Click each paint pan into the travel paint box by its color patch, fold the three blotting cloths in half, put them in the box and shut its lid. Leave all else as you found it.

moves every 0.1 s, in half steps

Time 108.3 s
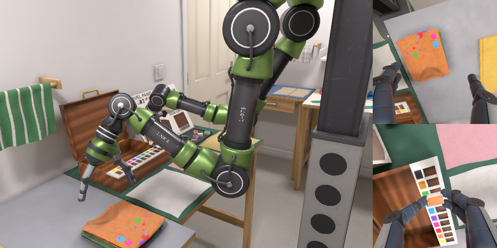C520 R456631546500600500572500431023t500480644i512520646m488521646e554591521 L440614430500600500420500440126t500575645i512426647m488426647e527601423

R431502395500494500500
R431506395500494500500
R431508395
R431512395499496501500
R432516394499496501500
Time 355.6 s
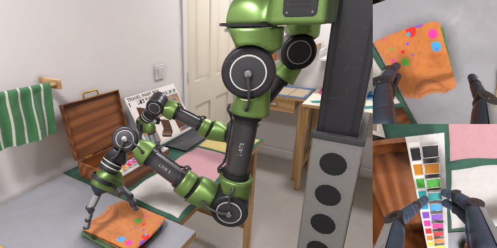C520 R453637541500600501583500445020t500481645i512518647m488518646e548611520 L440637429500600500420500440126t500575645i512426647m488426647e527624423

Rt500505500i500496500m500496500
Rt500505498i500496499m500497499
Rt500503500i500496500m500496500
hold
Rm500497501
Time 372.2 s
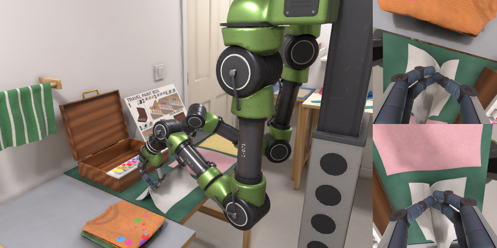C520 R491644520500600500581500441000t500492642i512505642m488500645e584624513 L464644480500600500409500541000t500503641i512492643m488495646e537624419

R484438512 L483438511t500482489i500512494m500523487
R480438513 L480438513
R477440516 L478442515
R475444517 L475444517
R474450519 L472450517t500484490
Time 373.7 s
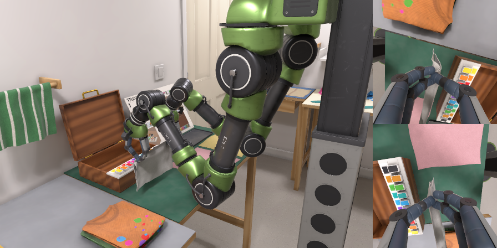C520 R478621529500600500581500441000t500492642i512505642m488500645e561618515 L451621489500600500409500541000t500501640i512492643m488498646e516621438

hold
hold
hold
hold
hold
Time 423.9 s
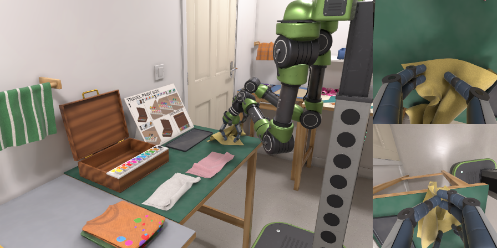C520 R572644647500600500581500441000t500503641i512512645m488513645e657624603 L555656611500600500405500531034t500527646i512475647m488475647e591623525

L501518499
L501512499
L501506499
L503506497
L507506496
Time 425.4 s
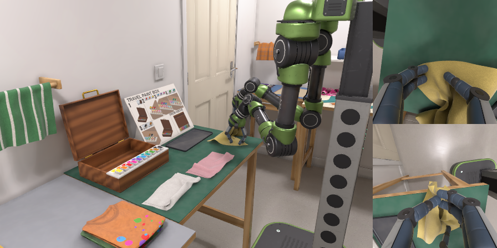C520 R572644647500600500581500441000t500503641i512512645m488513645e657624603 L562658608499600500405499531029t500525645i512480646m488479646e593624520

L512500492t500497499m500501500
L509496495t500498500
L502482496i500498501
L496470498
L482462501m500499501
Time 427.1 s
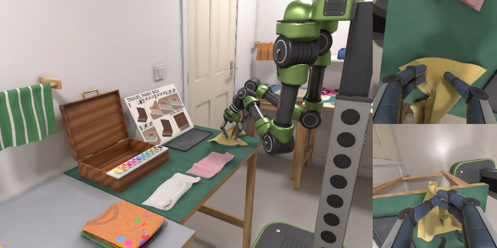C520 R572644647500600500581500441000t500503641i512512645m488513645e657624603 L556651609500600500405500531033t500526646i512475647m488475647e591623525

L484512506501512501500
L486518505501512501500
L488524505500512500500
L491526503500512500500
L496524501
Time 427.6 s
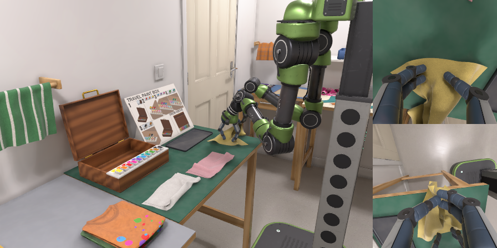C520 R572644647500600500581500441000t500503641i512512645m488513645e657624603 L553654611500600500408500540033t500526646i512475647m488475647e591624524

L499518499501506501500
hold
L501504499
hold
hold
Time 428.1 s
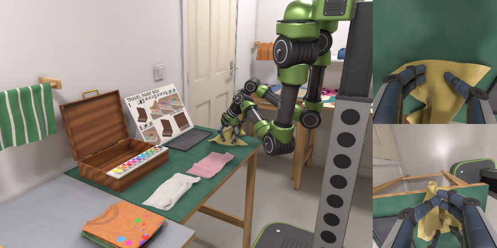C520 R572644647500600500581500441000t500503641i512512645m488513645e657624603 L552657611499600500409499542033t500526646i512475647m488475647e591624523

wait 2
L501502499
L500506497
L500508497
L500510500
L500510500
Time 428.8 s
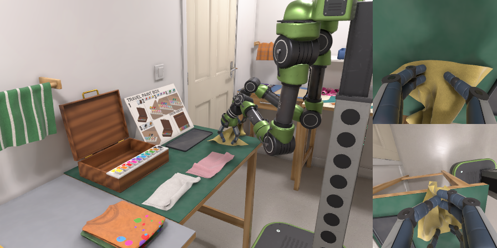C520 R572644647500600500581500441000t500503641i512512645m488513645e657624603 L552658611499600500409499542034t500526646i512475646m488475647e591624523

L500508500
L500506500500500500500
hold
L501504499
Lm500499500
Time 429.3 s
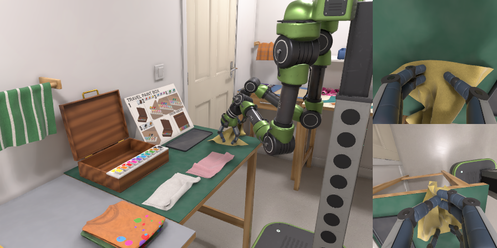C520 R572644647500600500581500441000t500503641i512512645m488513645e657624603 L552658611500600500409500542034t500526646i512475646m488475646e591624523

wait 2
Lt500494499i500504500m500504500
hold
Lm500504500
L499506499t500496500i500504500m500505500
Lt500496500i500504500
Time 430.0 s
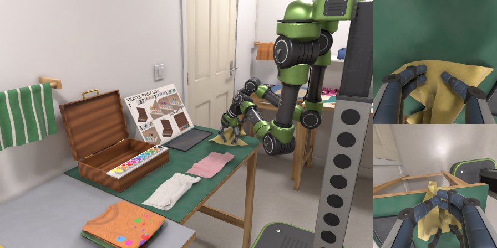C520 R572644647500600500581500441000t500503641i512512645m488513645e657624603 L553658611500600500409500542026t500520645i512476646m488477647e591624523

L499504499i500500501m500505500
Lt500496500m500501500
Lt500496501
hold
Lt500495500
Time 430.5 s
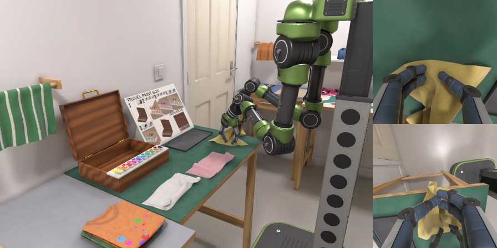C520 R572644647500600500581500441000t500503641i512512645m488513645e657624603 L552658611500600500409500542022t500514646i512475647m488476647e591624523

Lt500494500
Lt500494500i500501500
Lt500494500
Lt500494500
Lt500497499
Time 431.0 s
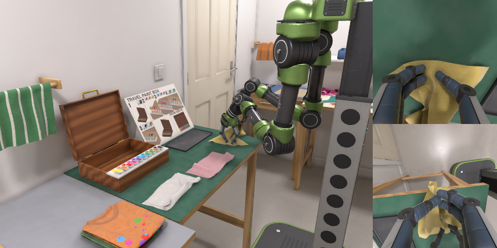C520 R572644647500600500581500441000t500503641i512512645m488513645e657624603 L552658611499600500409499542016t500508647i512474647m488477647e591624523

Lt500488494i500511497m500510497
L503506497t500478487i500520494m500518494
Lt500473482i500526491m500523491
Lt500481487
L500504500
Lt500485490m500517493
hold
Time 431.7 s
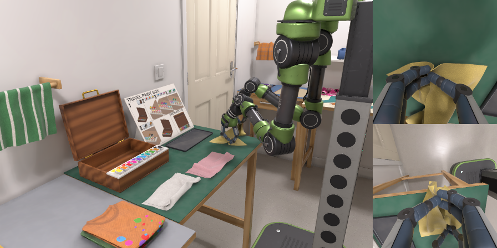C520 R572644647500600500581500441000t500503641i512512645m488513645e657624603 L552658611500600500409500542000t500495639i512484644m488486644e591624523

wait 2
R501496499 L499496499
R502492496 L499484499
R500488494 L497472497500502500500
R502484493 L497460494
R502482493 L496456493t500484490
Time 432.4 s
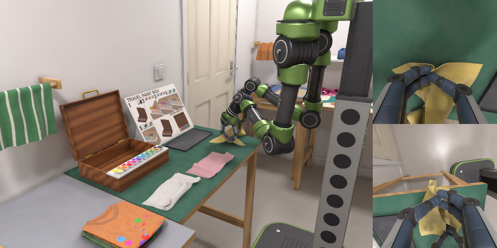C520 R572642647500600500581500441000t500503641i512512645m488513645e656624603 L552655611500600500410500543000t500495639i512485644m488486644e591624524

R500482492 L495454491
R500482492 L490456490500502500500
R499484493499500499500 L489458488i500517493
R499484493 L488464487
R500486494 L489468488m500518492
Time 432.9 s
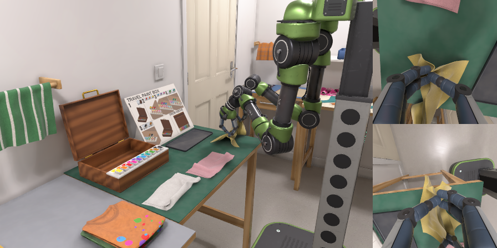C520 R572639646500600500581499441000t500503641i512512645m488513645e655624604 L550646609500600500410500544000t500495640i512484645m488486645e590623525

L492480491m500518493
Lt500484489
hold
Lm500518492
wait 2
R499492496 L499490496
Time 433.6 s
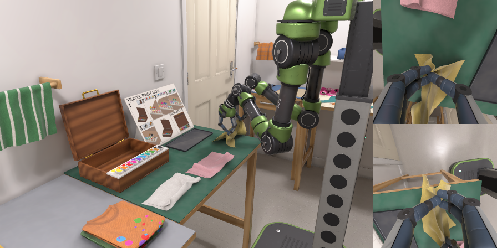C520 R572638645501600499581499441000t500503641i512512645m488513645e654624604 L549644608500600500410500544000t500495640i512484645m488486645e589623526

R497484494 L496480493500502500500
R495474491 L492470491
R492470491 L489466488
R488468490500500503500 L488460487500502500500
R486466488 L486458485
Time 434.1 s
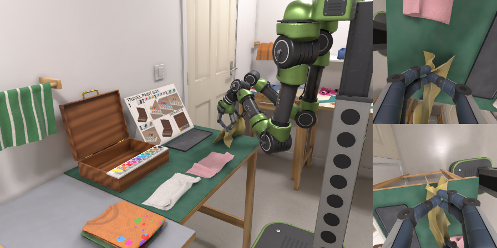C520 R570633644500600500581500441000t500503641i512512645m488513645e651624606 L547638606500600500411500545000t500495640i512484645m488486645e589623527

R485464487 L484454485500502500500
R482462487 L479452484
R476462486 L475452485500502500500
R475464485 L474454483
R472466488 L471456483500502500500
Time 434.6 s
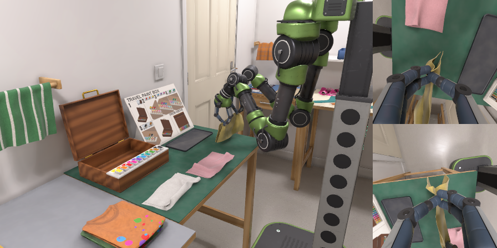C520 R565625641499600499581500441000t500503641i512512645m488513645e644624608 L542628603500600500411500546000t500495640i512484645m488486645e586622530

R471468489 L468458483
R469472490 L465462486
R466474490 L464466487500502500500
R469480493 L462472492
R469484496 L463478493
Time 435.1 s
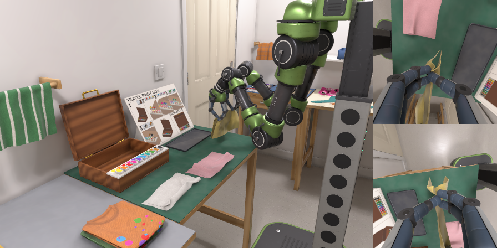C520 R559620640500600499581500441000t500503641i512512645m488513645e635622610 L534621601500600500412500547000t500495640i512484645m488486645e582621534

R472490499 L466486496
R476494501 L470490497
L479494498
hold
R500498500
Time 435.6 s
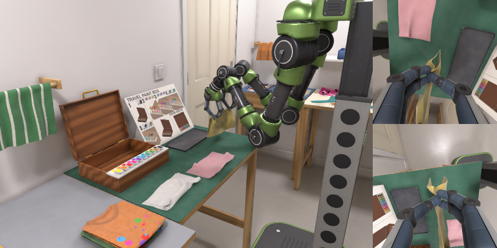C520 R555619640500600499581500441000t500503641i512512645m488513645e631621611 L529620601500600500412500547000t500495640i512484645m488486645e579620537

hold
hold
hold
hold
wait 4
R494508503503500500500 L496508504
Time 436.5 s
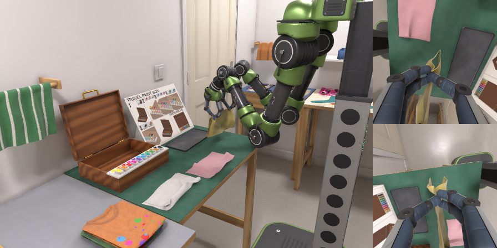C520 R554619640499600499581500441000t500503641i512512645m488513645e631621611 L529620601500600500412500547000t500495640i512484645m488486645e579620537

R486518508 L488516511
R481528509 L484526515
R483534511 L484532512
R488538508 L488538508
R496540504 L497540503
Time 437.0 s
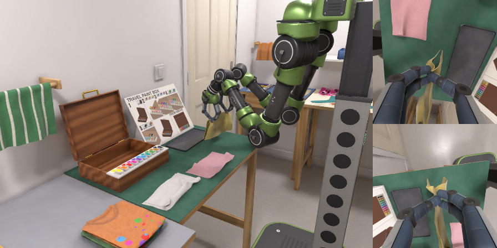C520 R551625642500600500581500441000t500503641i512512645m488513645e631621611 L526625604500600500412500547000t500495640i512484645m488486645e579620536

R504538496 L506538497
R515536489 L516536491
R526532484 L526534481
R536530477 L535530476
R545530472 L544530470
